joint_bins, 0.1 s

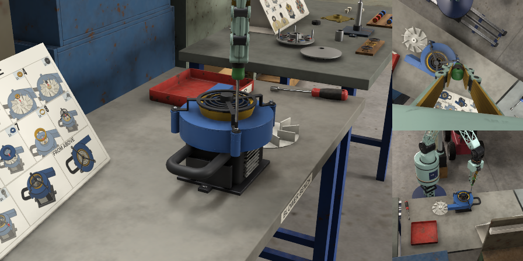R joints -6 22 107 0 51 -169, 710 66 315, 0 0 -100, 10 100 0, 30. Torso joints 104. Base. Camera 817 1106 603, -3 -92 -40, -100 3 0

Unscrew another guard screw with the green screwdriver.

128 127 128 128 129 128 0 128 128 128 128
